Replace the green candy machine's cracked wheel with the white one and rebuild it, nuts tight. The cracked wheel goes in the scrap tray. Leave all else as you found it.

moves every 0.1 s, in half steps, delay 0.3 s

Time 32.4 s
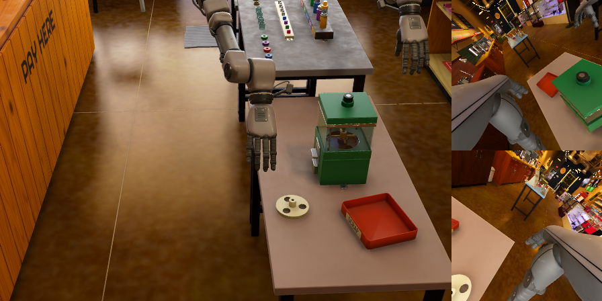C534 R524722568500600500505500400096t515488623i526605624m505606625r484606622l460602603e485641658 L632694649500600500496500600096t515512623i526395624m505394625r484394622l460398603e650606742

hold
R492498497
R462496482495504503500
R411488462487512508500
R357476445480516513500
R319462442475518516500
R300444445471518520500
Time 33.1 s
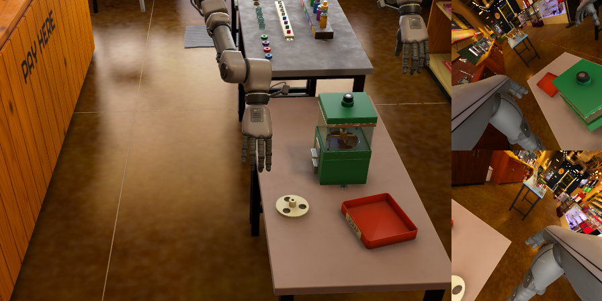C534 R519722565498600497502497400096t515488623i526605624m505606625r484606622l460602603e484641658 L632694649500600500496500600096t515512623i526395624m505394625r484394622l460398603e650606742

R310432458470516522500
R336428473472512522500
R381438486479508517500
R428458493486504512500
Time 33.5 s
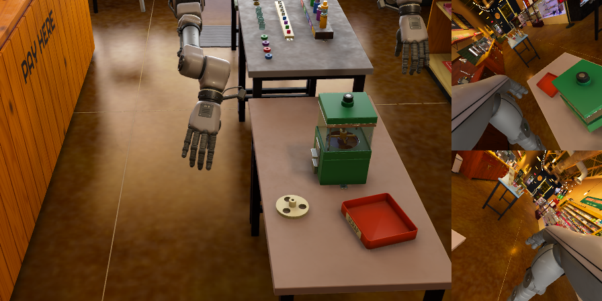C534 R478711553484596479491477403096t515488623i526605624m505606625r484606622l460602603e468648662 L632694649500600500496500600096t515512623i526395624m505394625r484394622l460398603e650605742

R470480497
hold
hold
R500500500
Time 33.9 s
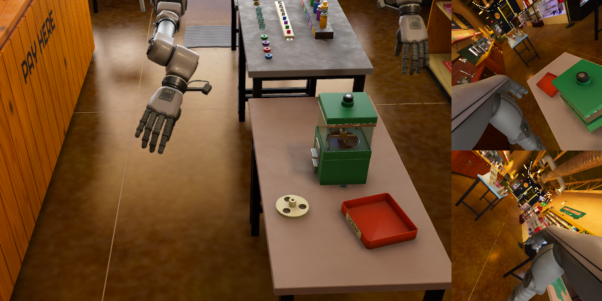C534 R455699549472590467490463408096t515488623i526605624m505606625r484606622l460602603e455651668 L631694649500600500496500600096t515512623i526395624m505394625r484394622l460398603e650605742

hold
hold
Lr501516501l501505502
Lr504544492l506528506
Lr505561465l512556490
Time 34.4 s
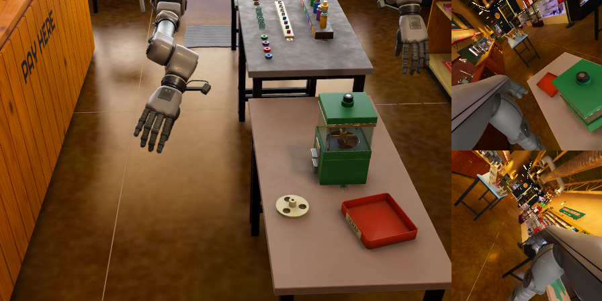C534 R455699550472590467490463408096t515488623i526605624m505606625r484606622l460602603e454652668 L632694649500600500496500600096t515512623i526395624m505394625r484394622l460398603e650606742

Lr503545448l511556461
Ll505530454
Lr500503482l501505472
Lr500500493l500500491
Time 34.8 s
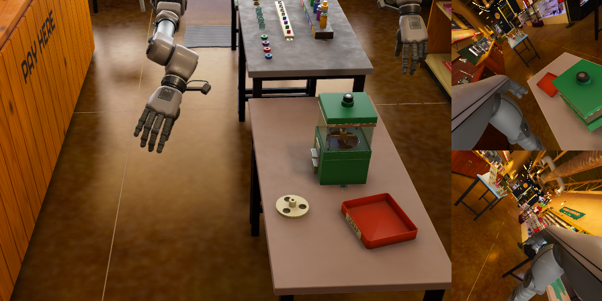C534 R455700550472590467490463408096t515488623i526605624m505606625r484606622l460602603e454652668 L632694649500600500496500600096t515512623i526395624m505394625r489452599l470446602e650606742

Lt500499500i500501500m500501500r500499496l500500496
L494496499500508500500t500496501i500504501m500504500
L486490496500518500500t500493501i499507501m500508500
L475490492500532498500t500491501i499509501m500510500l500500499
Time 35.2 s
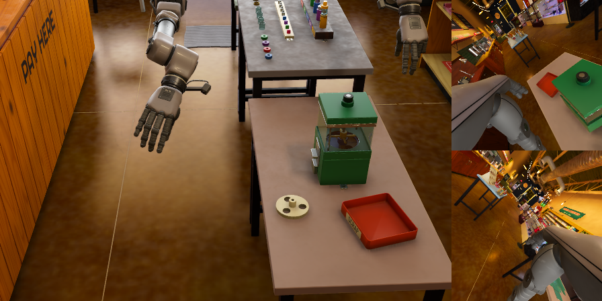C534 R455699550472590467490463408096t515488623i526605624m505606625r484606622l460602603e454652668 L632694649500600500496500600096t515512623i526395624m505394625r489461568l473463563e650606742

L461496490498544498500t500490500i499510500m500511500
R498500500 L449500488498552500500t500489500i499510500m500510500
L445502489498556500500t500489500i499510500m500510500
L441500489496560499500t500489500i499510500m500510500
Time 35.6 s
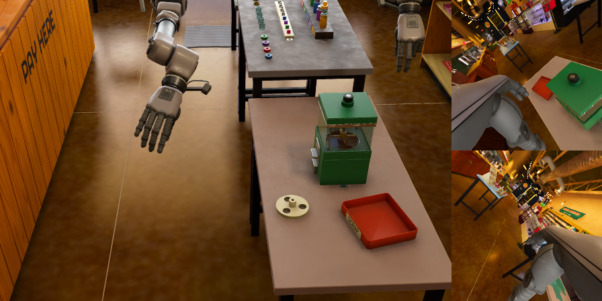C534 R456699549472590467490463408096t515488623i526605624m505606625r484606622l460602603e454652668 L628692648501600500514500599084t515503624i525405626m505404625r489460566l473463560e652602739

L429500489496568499500t500494500i500503500m500505500
L421496486496574499500t500496500i500503500m500505500
L424488482496570501500t500496500i500503500r500500499
L433480477495562503500t501479497i499511499m500510498r500500497l500500498
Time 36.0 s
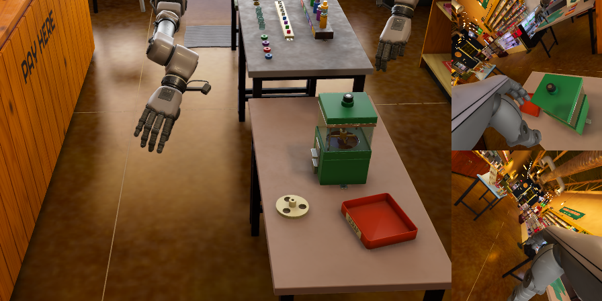C534 R455699549472590467490463408096t515488623i526605624m505606625r484606622l460602603e455651668 L615693645501600497554502584057t515489624i524417626m505417625r489460566l473463559e648612740

L466474470498548502500t500499500i500501500m500501500r500501500l500499500
L504468464500540500500i500498500r500500501l500500501
L543468460502536498500l500500501
L573470461505536497500i500499500
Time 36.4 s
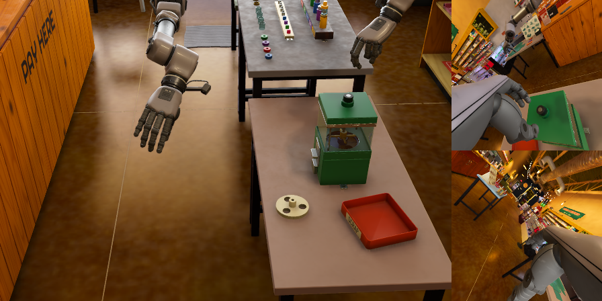C534 R455699549472590467490463408096t515488623i526605624m505606625r484606622l460602603e455652668 L600690641497600493587506549037t516477623i523424625m505424624r489460565l473463558e638630734

L584478464505532495500
L586486469507524495500
L566498480507514497500
L542506488505508497500
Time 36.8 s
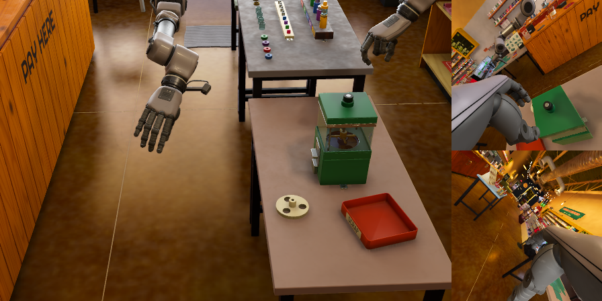C534 R455699549472590467490463408096t515488623i526605624m505606625r484606622l460602603e455652668 L610683633498600496597503523050t515486624i523420626m505421625r489460566l473462560e639632720

L521508495
L506504499502500498500
hold
hold
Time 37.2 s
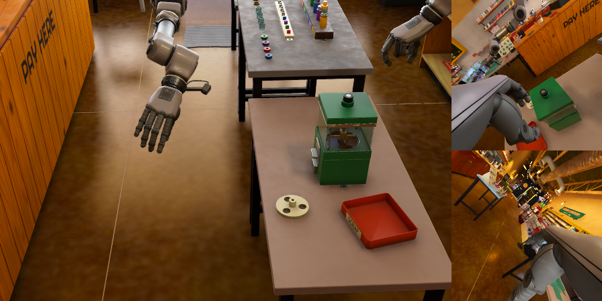C534 R455699549472590467490463408096t515488623i526605624m505606625r484606622l460602603e455652668 L623683629499600499599501513050t515486624i523420626m505421625r489460566l473462560e638633709

B499500498
B491498488
B477494471
B463491454
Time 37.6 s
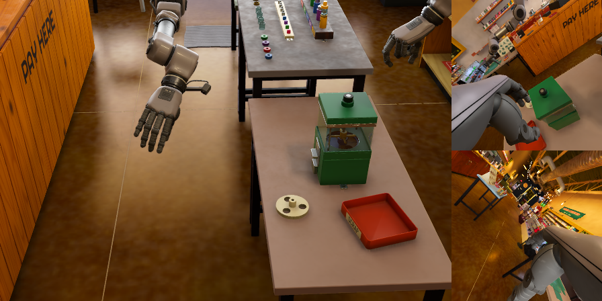C534 R455699549472590467490463408096t515488623i526605624m505606625r484606622l460602603e455652668 L623683629500600500599500513050t515486624i523420626m505421625r489460566l473462560e638633708

B455490443
B453490440
B456491445
B466493457
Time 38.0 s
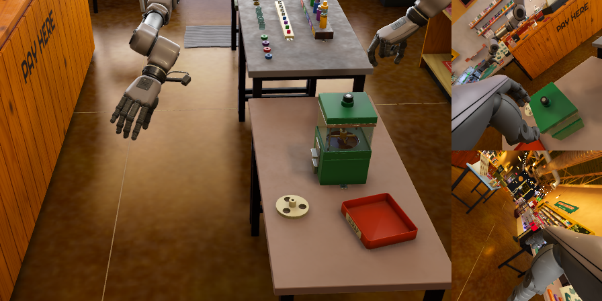C534 R434699568469590471480463409096t515488623i526605624m505606625r484606622l460602603e448651682 L609683630500600500600500503050t515486624i523420626m505421625r489460566l473462560e633633707

B479495473
hold
hold
hold
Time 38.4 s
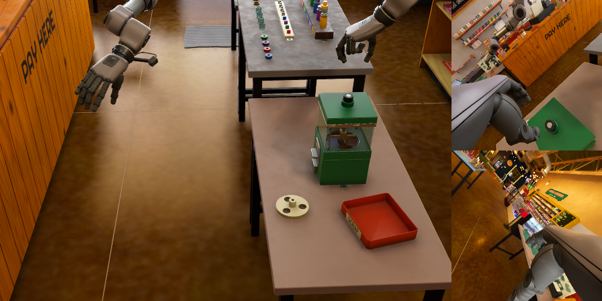C534 R408700600465590476467464413096t515488623i526605624m505606625r484606622l460602603e438652712 L590683634500600500599500488050t515486624i523420626m505421625r489460566l473462560e625633707

hold
hold
L500500498
hold
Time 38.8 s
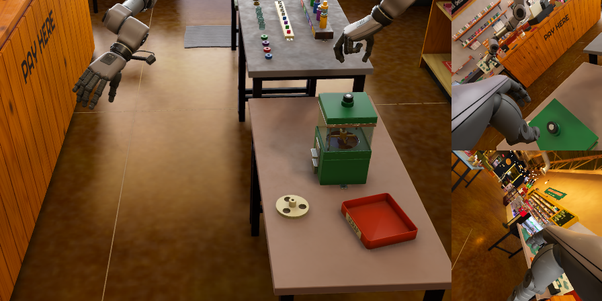C534 R407699600465590476466463413096t515488623i526605624m505606625r484606622l460602603e437651715 L590683634500600500599500488050t515486624i523420626m505421625r489460566l473462560e624633707

hold
hold
R500508500e500508500 L500508500e500508500
R500522500e500522500 L500522500e500522500
R500538500e500536500 L500538500e500536500
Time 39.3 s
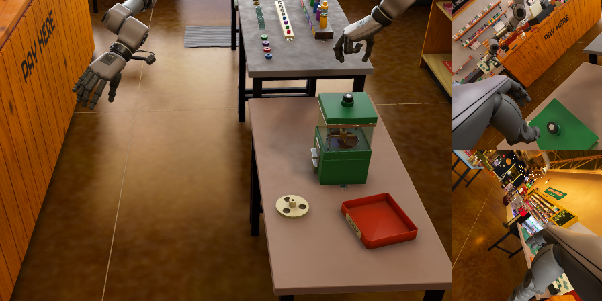C534 R407699600465590476466463413096t515488623i526605624m505606625r484606622l460602603e437651715 L590683634500600500599500488050t515486624i523420626m505421625r489460566l473462560e624633707

R500548500e500542498 L500548500e498546500
R500554500e500542498 L500554500e494550501
R500546500e500542500 L500546500e498544500
R500542500e500542500 L500540500e500542500
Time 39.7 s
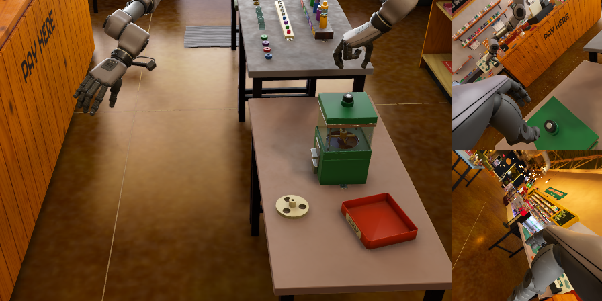C534 R407706600465590476466463413096t515488623i526605624m505606625r484606622l460602603e437656715 L590689634500600500599500488050t515486624i523420626m505421625r489460566l473462560e624638707

R500534500e500542502 L500534500e504538501
R500522500e499536504 L500522500e508526499
R500506500
hold
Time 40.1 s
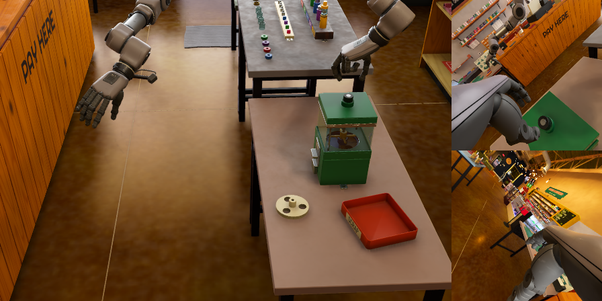C534 R407716600465590476466463413096t515488623i526605624m505606625r484606622l460602603e437665715 L590699634500600500599500488050t515486624i523420626m505421625r489460566l473462560e623648707

hold
hold
hold
L500502502500508500500t500496500i500504500m500504500
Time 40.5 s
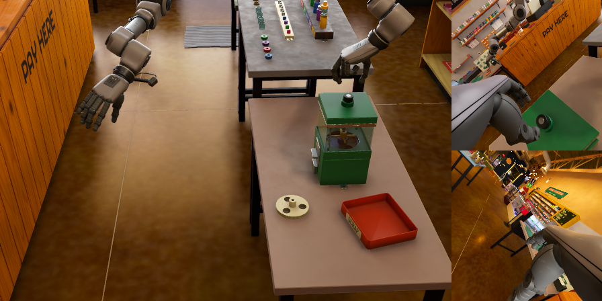C534 R407717600465590476466463413096t515488623i526605624m505606625r484606622l460602603e437670715 L590701634500600500599500487050t515486624i523420626m505421625r489460566l473462560e624651707

L500506502500518500500t500494500i500505500m500505500
L500516502500526500500i499505500m500505500
L502524502500530500500t500496500
L500526502500528500500t501483497i499509499m500508498r500500498l500500498
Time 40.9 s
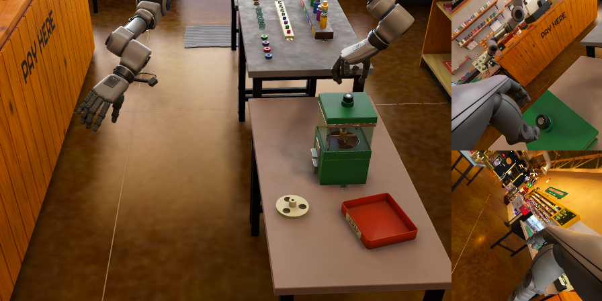C534 R407717600465590476466463413096t515488623i526605624m505606625r484606622l460602603e437669715 L590701634500600500599500483046t515484624i523423626m505423625r489460566l473462560e624651706

L498522500500522500500t500499500i500501500m500501500r500501500l500501500
L500514500500512498500r500500501l500500501
L500504500r500500501l500500501
hold
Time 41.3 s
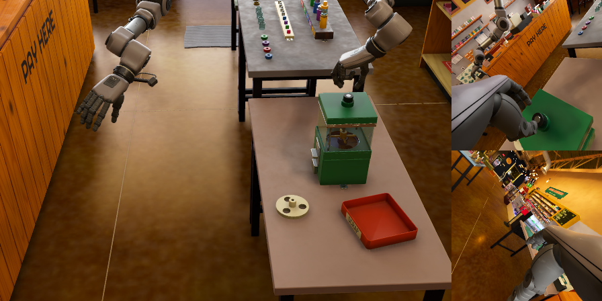C534 R407717600464590476466463413096t515488623i526605624m505606625r484606622l460602603e437669715 L590706634499600500593501463027t516472623i523430625m505430624r489460565l473462558e616657702

L500500500500500500500
L500500500
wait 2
L502512500
L502524500
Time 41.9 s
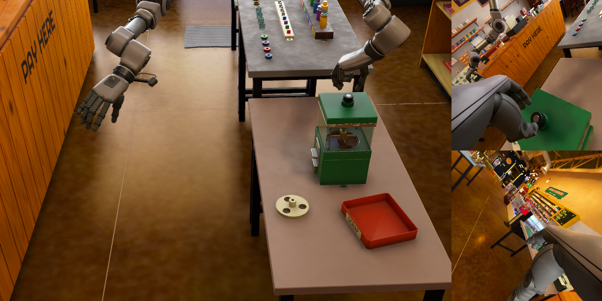C534 R407717600465590476466463413096t515488623i526605624m505606625r484606622l460602603e437669715 L590707634500600500592500460036t515479624i523427626m505427625r489460566l473463560e614658701

L502532500
L502534498t500498500i500503500m500502500
L502528498t500495500i499506500m500505500
L500518500t500495500m500505500
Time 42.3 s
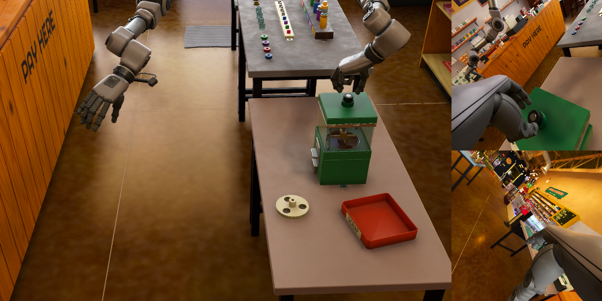C534 R407717600464590476466463413096t515488623i526605624m505606625r484606622l460602603e437669715 L590711634500600500592500460036t515479624i523427626m505427625r489460566l473463560e612660701

L500510500t500495500i499506500m500505500
Lt500496500i499506500m500505500
L500500500t500501500i500501500m500505500
Lt500493498i500506498m500503499
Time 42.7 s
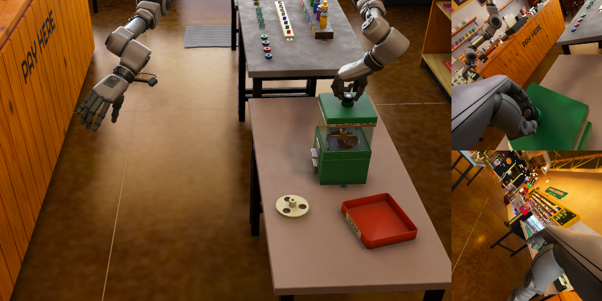C534 R407717600465590476466463413096t515488623i526605624m505606625r484606622l460602603e437669715 L590716634500600500592500461026t515474624i522433626m505433625r489460566l473463560e609661701

Lt502476492i499514495m500510495r500500497l500500498
Lt504463484i498520493m500516492
Lt504470488i499517494m500513494r500500497l500500497
Lt504471489r500500497
Lr500500497l500500498
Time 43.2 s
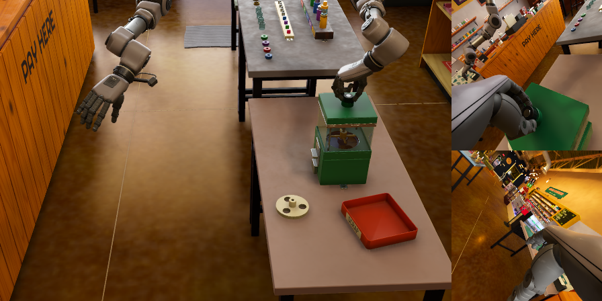C534 R407717600465590476466463413096t515488623i526605624m505606625r484606622l460602603e437669715 L590716634500600500592500461022t514472624i522435625m505436625r489460565l473463558e609661701

Lr500500497l500500498
hold
Lr500499497l500499498
L500500500500498500500
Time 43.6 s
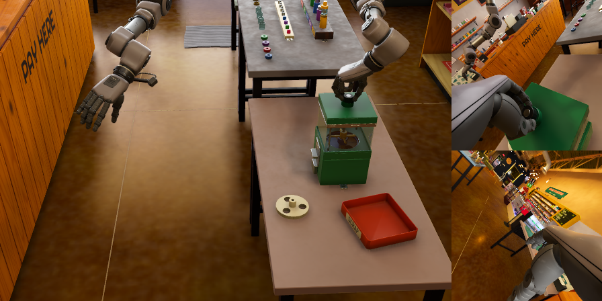C534 R407717600465590476466463413096t515488623i526605624m505606625r484606622l460602603e437669715 L590716634500600500592500461021t514472624i522435625m505436625r489460561l473463556e609661701

L500500500500490500500t505471489r500499498l500499498
L500498500500480500500
L500500500500464500500r500499499l500499498
L500500500500448500500
L500500500500424500500
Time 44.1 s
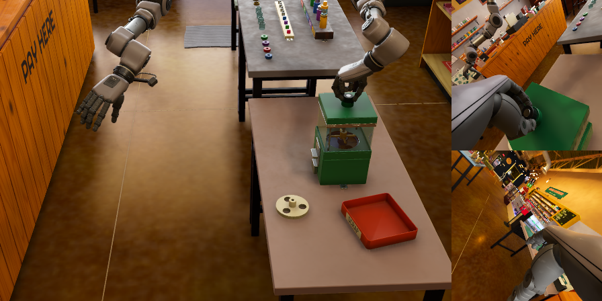C534 R407717600465590476466463413096t515488623i526605624m505606625r484606622l460602603e437669715 L590716634500600500593500463021t514472624i522435625m505436625r488459557l473462553e610661701

L500500500498406500500t505469488i499518494m500513494r500499499l500499499
L500500500498398500500t505465485i498520493m500515493
L500500500498394500500t505462482i498522492m500517492
L500500500498396500500t506460481i498523491m500518492
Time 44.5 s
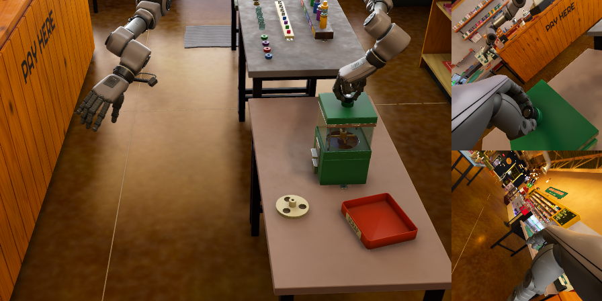C534 R407717600465590476466463413096t515488623i526605624m505606625r484606622l460602603e437669715 L590716634501600501600499503021t515472624i522435625m505436625r488458556l472461551e619657711

L498500500498396500500
L498500498498394500500
L498500498498396500500
L498500498498396500500
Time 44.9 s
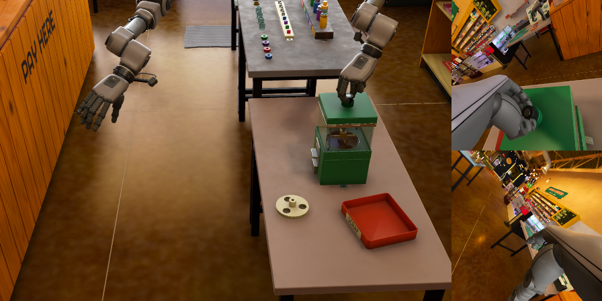C534 R407717600465590476466463413096t515488623i526605624m505606625r484606622l460602603e437669715 L590716634501600501570499572021t515471624i522435625m505436625r488457556l472460550e626654727

L499500496498394498500
L501500496500394498500
L501500496500392498500
L501500496501394496500
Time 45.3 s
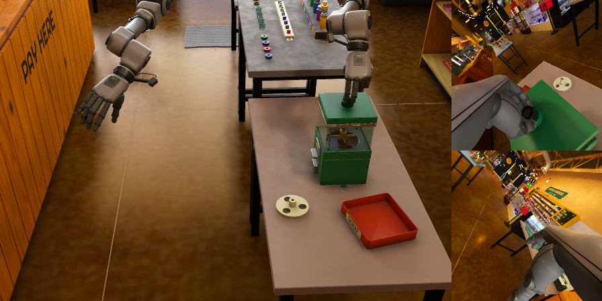C534 R407717600465590476466463413096t515488623i526605624m505606625r484606622l460602603e437669715 L590716634499600500489500599021t515472624i522435625m505436625r488457556l472460550e601672738

L501500496502394498500
L501500496502396498500
L501500496502400498500t505468487i499517494m500513494
L501500496502432498500t502488497i500506498m500504498
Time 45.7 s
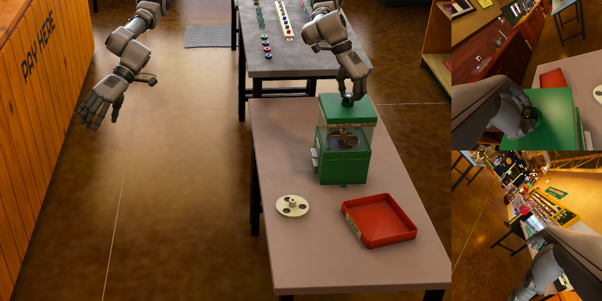C534 R407717601464590476466463413096t515488623i526605624m505606625r484606622l460602603e437669715 L590716634499600499427500568021t515472624i522436625m505437625r488457556l472460550e580680732

L501500496502464498500t501500500i500499500m500499500
L500500498500486498500t501500500
Lt501500500i500499500
Li500499500m500499500
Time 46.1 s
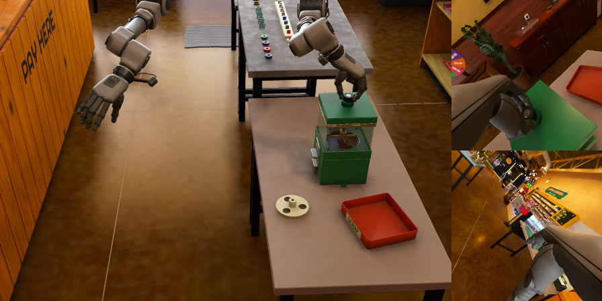C534 R407717600464590476466463413096t515488623i526605624m505606625r484606622l460602603e437669715 L590716634499600500400499509022t513473624i522436625m505436625r488457556l472460550e569680717

L498500498502500500500t502501500i500497500m500497500
Lt502505499i501494500m500493500r500501503l500501502
Lt502507499i501493500m500492500r500501505l500501504
Lt501504500m500495500r500501505l500501505
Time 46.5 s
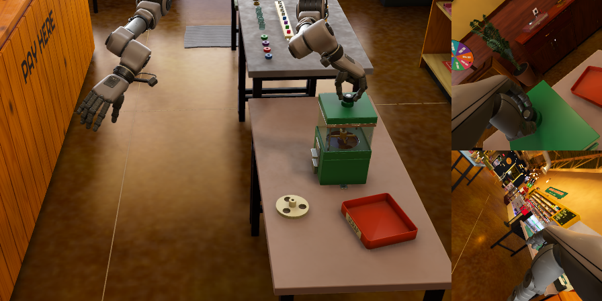C534 R407717600465590476466463413096t515488623i526605624m505606625r484606622l460602603e437669715 L590716633500600499400500502026t513476624i522434625m505435625r488457556l472460550e568680715

Lr500501505l500501505
L500500500500504500500r500501505l500501504
L500500502500526500500t500499500r500501504l500501503
L500500502500548500500l500501502
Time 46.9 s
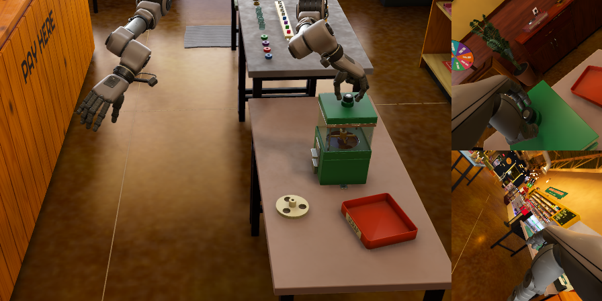C534 R407717600465590476466463413096t515488623i526605624m505606625r484606622l460602603e437669715 L590716633500600500400500502040t515481624i523427625m505426625r488458561l473461555e568680715

L500500502500558500500
L500498500500554500500
L508494499500534500500r500500501
L515490494
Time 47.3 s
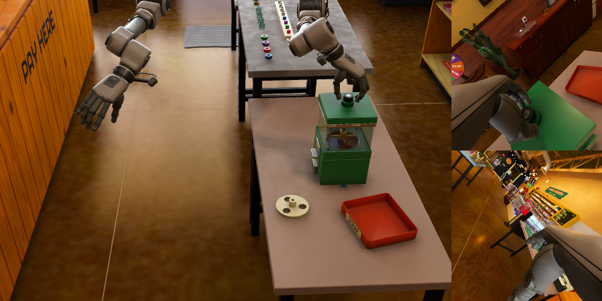C534 R407717600465590476466463413096t515488623i526605624m505606625r484606622l460602603e437669715 L590716633500600500404500526039t515481624i523426625m505426625r489460565l473462559e571681722

L511492481
L504498472
L509498469t500496500
L518498472
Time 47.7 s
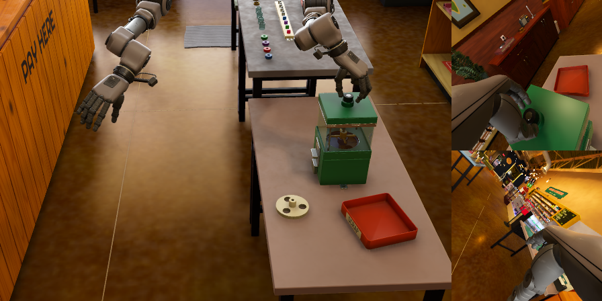C534 R407717600465590476466463413096t515488623i526605624m505606625r484606622l460602603e437669715 L592715633500600500411500546040t515481624i523426625m505426625r489460566l473463559e575680725

L529498482t501493500
L533500495t500491500
L533500509
L529502521t497494499
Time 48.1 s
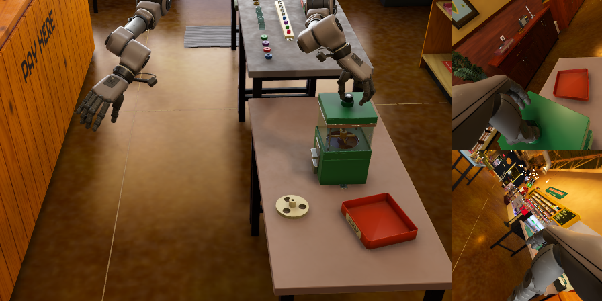C534 R407717600464590476466463413096t515488623i526605624m505606625r484606622l460602603e437669715 L593714627500600500411500546044t515486625i523426625m505426625r489460566l473463559e577679719

L517502531t496498499
L505500533t497500499
L493502531t497503500
L482502526t498505500
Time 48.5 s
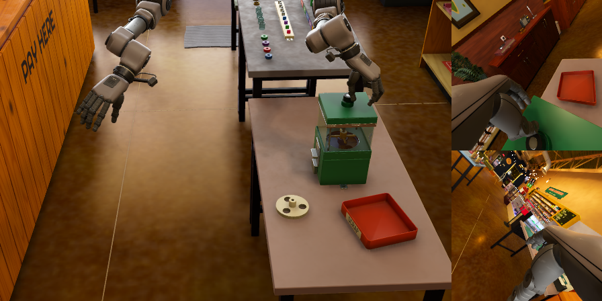C534 R407717600465590476466463413096t515488623i526605624m505606625r484606622l460602603e437669715 L600714628500600500411500546034t517476624i523426625m505426625r489460566l473463559e583678720

L473500516t499507501
L467500505t501507501
L469500491t502508501
L473500480t503507501
